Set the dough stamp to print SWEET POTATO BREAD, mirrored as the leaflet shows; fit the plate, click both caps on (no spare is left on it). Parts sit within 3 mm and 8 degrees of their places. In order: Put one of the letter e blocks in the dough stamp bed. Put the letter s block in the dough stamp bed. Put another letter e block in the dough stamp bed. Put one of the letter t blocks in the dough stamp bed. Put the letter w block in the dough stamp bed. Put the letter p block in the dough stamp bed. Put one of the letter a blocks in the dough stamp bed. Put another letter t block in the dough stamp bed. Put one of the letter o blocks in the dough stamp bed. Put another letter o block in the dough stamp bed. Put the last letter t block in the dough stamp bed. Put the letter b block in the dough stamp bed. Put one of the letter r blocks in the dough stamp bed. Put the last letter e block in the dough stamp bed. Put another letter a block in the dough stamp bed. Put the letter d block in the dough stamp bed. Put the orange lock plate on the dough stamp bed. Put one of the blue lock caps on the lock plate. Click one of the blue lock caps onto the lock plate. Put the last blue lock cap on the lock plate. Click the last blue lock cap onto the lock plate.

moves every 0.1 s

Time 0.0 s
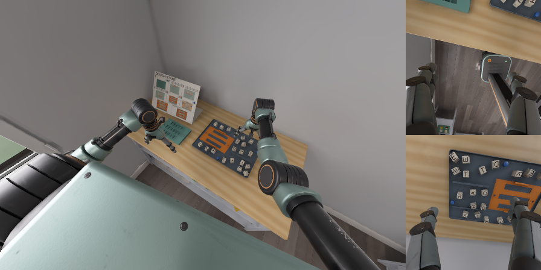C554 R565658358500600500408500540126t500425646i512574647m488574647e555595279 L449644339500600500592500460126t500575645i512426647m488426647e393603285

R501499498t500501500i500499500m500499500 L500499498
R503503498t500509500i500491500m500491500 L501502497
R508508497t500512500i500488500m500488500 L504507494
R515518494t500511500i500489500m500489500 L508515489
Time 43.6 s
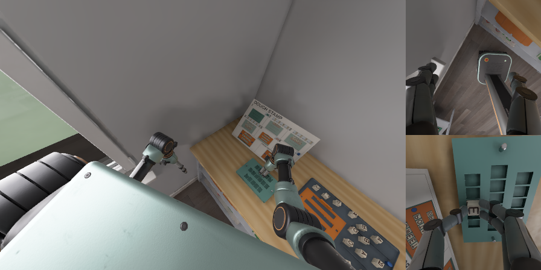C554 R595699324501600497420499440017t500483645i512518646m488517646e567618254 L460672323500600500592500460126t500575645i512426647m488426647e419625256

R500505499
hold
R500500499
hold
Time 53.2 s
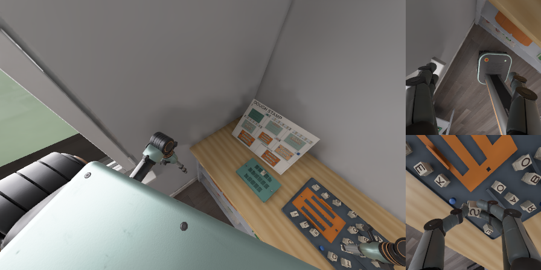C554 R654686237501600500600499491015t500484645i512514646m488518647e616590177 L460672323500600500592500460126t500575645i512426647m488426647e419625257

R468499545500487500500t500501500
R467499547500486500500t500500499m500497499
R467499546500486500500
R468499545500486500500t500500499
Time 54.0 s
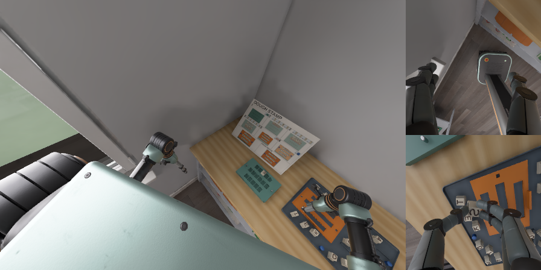C554 R628686276500600500595500531013t500484645i512512645m488517646e595620202 L460672323500600500592500460126t500575645i512426647m488426647e419625256

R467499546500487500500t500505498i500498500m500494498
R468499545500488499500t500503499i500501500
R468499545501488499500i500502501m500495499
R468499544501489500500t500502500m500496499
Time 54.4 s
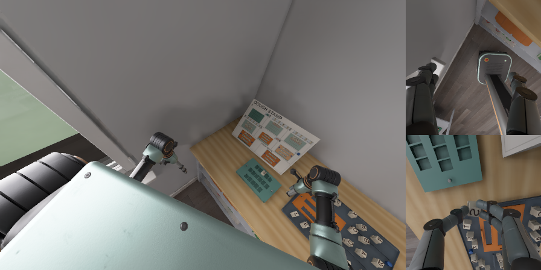C554 R615687295501600500588499548014t500484645i512513645m488518647e582626221 L460672323500600500592500460126t500575645i512426647m488426647e419625256

R470500542500490500500t500501500i500502501
R473501537500492500500m500496499
R478504531500494500500t500501500m500497499
R483508524501495500500
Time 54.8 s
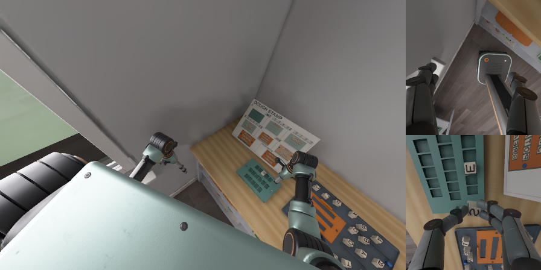C554 R605688310500600500582500557016t500483646i512514646m488518647e572625237 L460672323500600500592500460126t500575645i512426647m488426647e419625256

R488509515501496500500t500501500i500502500m500498499
R494509507t500501500
R498506502
R500503500
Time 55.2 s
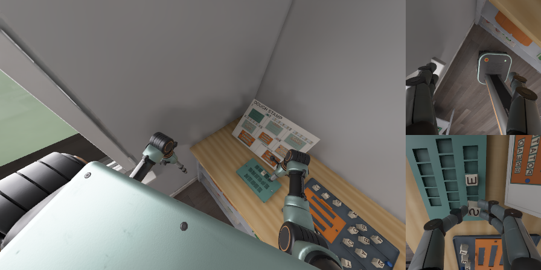C554 R602691314500600500581500559017t500482646i512515646m488518646e570624241 L460672323500600500592500460126t500575645i512426647m488426647e419625256

Rt500501500
R500499499
Rt500501499
R499501499499494499500m500499500
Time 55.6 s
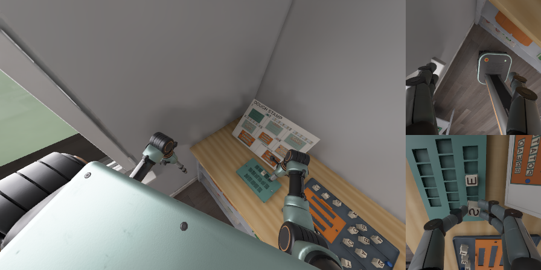C554 R602692314500600500580499560017t500482646i512516646m488517646e570624241 L460672323500600500592500460126t500575645i512426647m488426647e419625256

R497505500496484497500
R496509500496482497500t500502499i500499500m500498499
R497512500497489498500t500504499i500498500m500496499
R500513499t500505499i500497500m500495499
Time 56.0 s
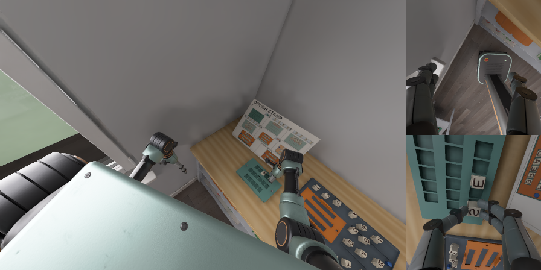C554 R601696314504600496567500574016t500483645i512515646m488517646e568623244 L460672323500600500592500460126t500575645i512426647m488426647e419625256

R500511499m500495499
R500508498
R500505499t500502499m500496499
Rt500501499i500501500m500497499
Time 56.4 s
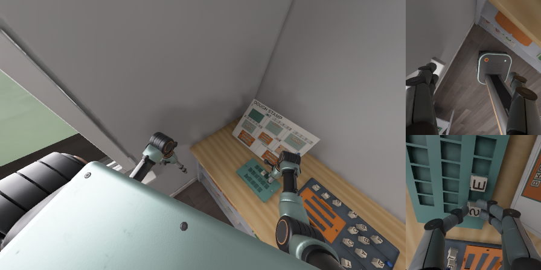C554 R601700314504600496567501574015t500484645i512513646m488518647e569622245 L460672323500600500592500460126t500575645i512426647m488426647e419625256

R500500499
hold
Rt500501500i500501500m500498499
Ri500501500
hold
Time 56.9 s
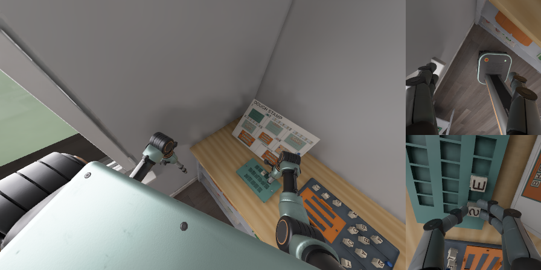C554 R601700314504600496567500574016t500483645i512514646m488518647e569622245 L460672323500600500592500460126t500575645i512426647m488426647e419625256

Rm500498500
R501500499
hold
hold
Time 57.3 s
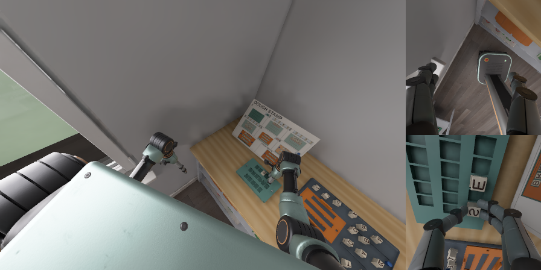C554 R602700314504600496567500574017t500482646i512515646m488518647e569622245 L460672323500600500592500460126t500575645i512426647m488426647e419625256

hold
Rt500501500m500499500
Rt500501500m500500499
Rt500498500i500502500m500502500
Rt500497500i500503500m500503500
Rt500495500i500505500m500504500
Rt500495500i500506500m500504500
hold
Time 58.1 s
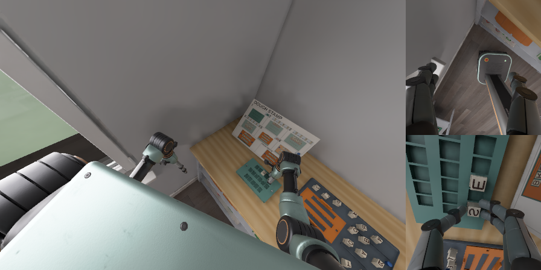C554 R602700314504600496567500574025t500478646i512519646m488521647e569622245 L460672323500600500592500460126t500575645i512426647m488426647e419625256

hold
Ri500502501
hold
R500495499
R500487499
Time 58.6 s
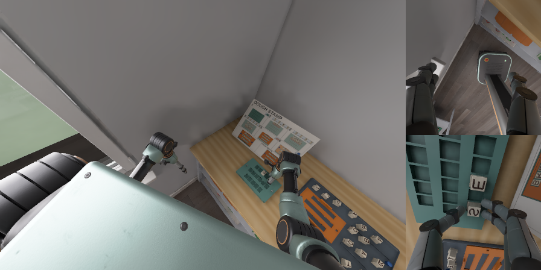C554 R602699314504600496568500574029t500476646i512523647m488523647e569622245 L460672323500600500592500460126t500575645i512426647m488426647e419625256

R503477493501498500500
R508469484501494500500
R515470471500490501500
R522481460500487501500
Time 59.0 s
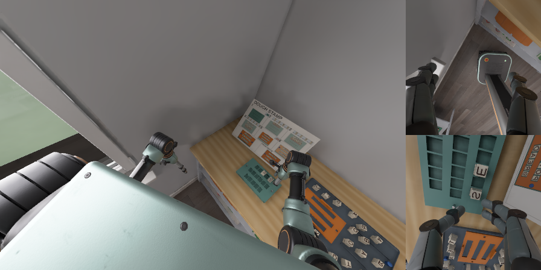C554 R605688308504600497561500579029t500476646i512523647m488523647e570625237 L460672323500600500592500460126t500575645i512426647m488426647e419625256

R527492453500484501500
R528498451500482501500
R528499450500481501500
R529499450500481500500
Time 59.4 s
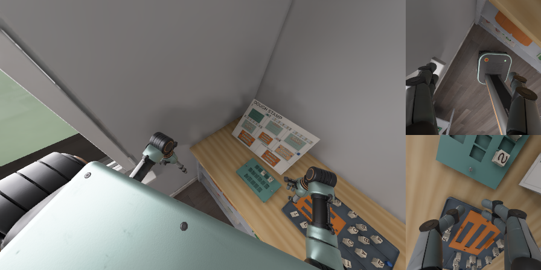C554 R615687291504600498543500590029t500476646i512523647m488523647e580627217 L460672323500600500592500460126t500575645i512426647m488426647e419625256

R528499450500480500500
R527500451500479501500
R528500451500479501500
R528499451500479501500
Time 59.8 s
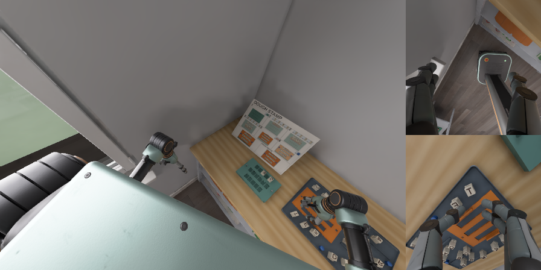C554 R628687268504600500510500599029t500476646i512523647m488523647e594618195 L460672323500600500592500460126t500575645i512426647m488426647e419625256

R528499450500478501500
R528499451500478501500
R528499450500478501500
R527499451500479501500
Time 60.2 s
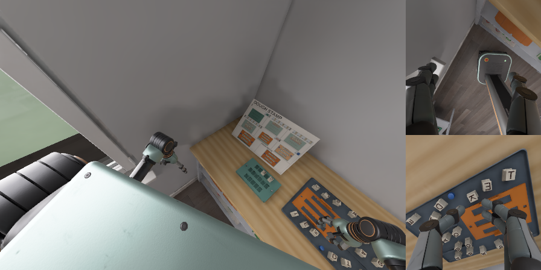C554 R640687247502600501478500598030t500476646i512523647m488523647e608600178 L460672323500600500592500460126t500575645i512426647m488426647e419625257

R528499449500479501500
R528499450500480501500
R527499451499481500500
R527499451499482500500
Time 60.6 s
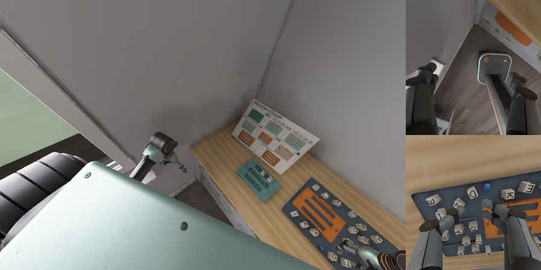C554 R652687226501600500450500587030t500476646i512523647m488523647e619578173 L460672323500600500592500460126t500575645i512426647m488426647e419625257

R525500455500484500500
R523501460500487500500
R520504465500489500500
R514509473500492500500
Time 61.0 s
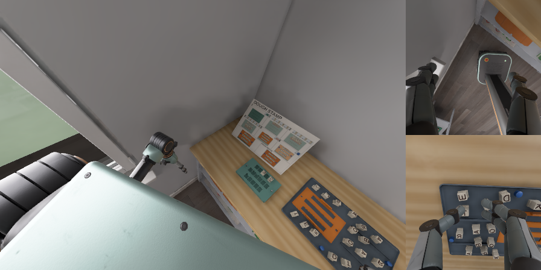C554 R662688208501600501434500575030t500476646i512523647m488523647e623569173 L460672323500600500592500460126t500575645i512426647m488426647e419625256

R508511482499494500500
R503510491
R501507496500498500500
R499503499500499500500
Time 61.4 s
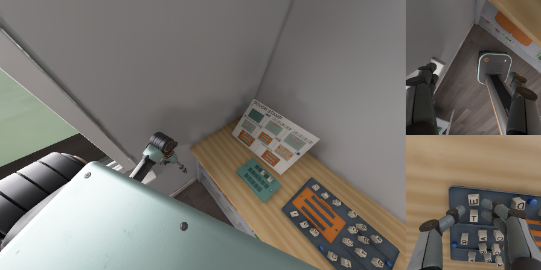C554 R664692203500600500430500571030t500476646i512523647m488523647e619577171 L460672323500600500592500460126t500575645i512426647m488426647e419625257

hold
hold
hold
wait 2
R498498501
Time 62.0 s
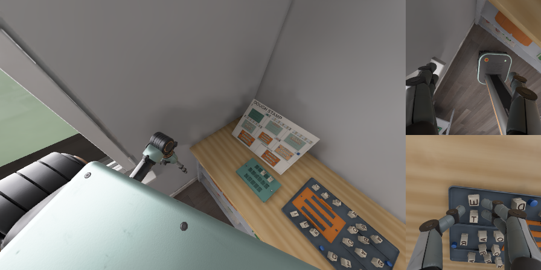C554 R664693203500600500429500571030t500476646i512523647m488523647e618578171 L460672323500600500592500460126t500575645i512426647m488426647e419625257

hold
hold
hold
R499503499
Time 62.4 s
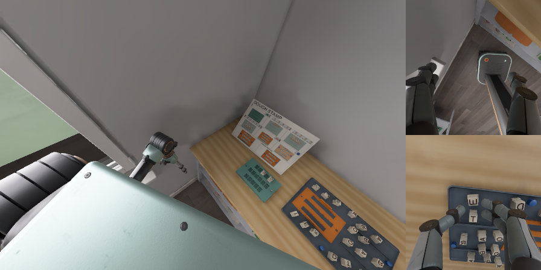C554 R664692204500600500429500571030t500476646i512523647m488523647e618577171 L460672323500600500592500460126t500575645i512426647m488426647e419625257

R499508498
R499513499500499500500
R498515499
R498515500500499500500
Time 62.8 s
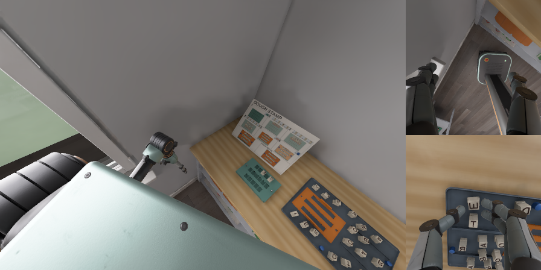C554 R664698203500600500429500570030t500476646i512523647m488523647e615586172 L460672323500600500592500460126t500575645i512426647m488426647e419625257

R499511499
R499508500
R499504500
R499501500
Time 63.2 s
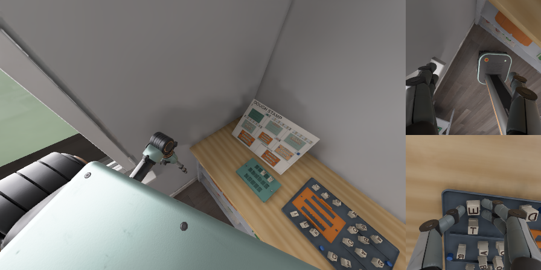C554 R664702203500600500428500570030t500476646i512523647m488523647e612591173 L460672323500600500592500460126t500575645i512426647m488426647e419625257

hold
hold
hold
Rt500506500i500494500m500495500
hold
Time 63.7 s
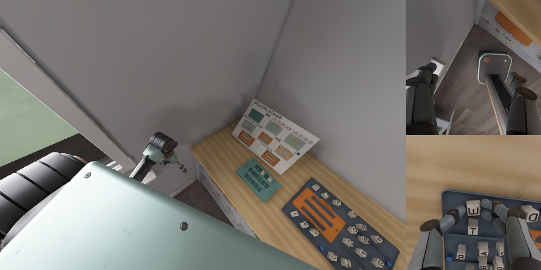C554 R664702203500600500428500570025t500479646i512520647m488521647e612591173 L460672323500600500592500460126t500575645i512426647m488426647e419625257

Rm500495500
Rt500503499i500497499
R499495499t500507497i500494498m500495498
R499487499t500511496i500492497m500493497
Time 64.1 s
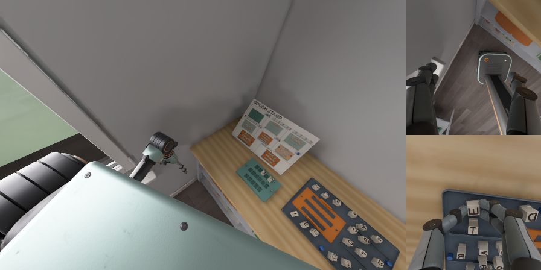C554 R664701203500600500428500570018t500482645i512517647m488518646e612590173 L460672323500600500592500460126t500575645i512426647m488426647e419625257

R498476502500501499500t500509497i500493498m500494498
R496467507500504499500
R489466517500507500500m500494498
R479474532500511501500
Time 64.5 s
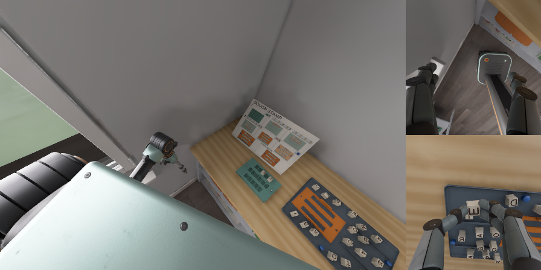C554 R661689208501600500434501575018t500483645i512517647m488518646e621573172 L460672324500600500592500460126t500575645i512426647m488426647e419625257

R472486542500514501500
R471493546500515501500
R471497547501517501500
R471499547501518500500
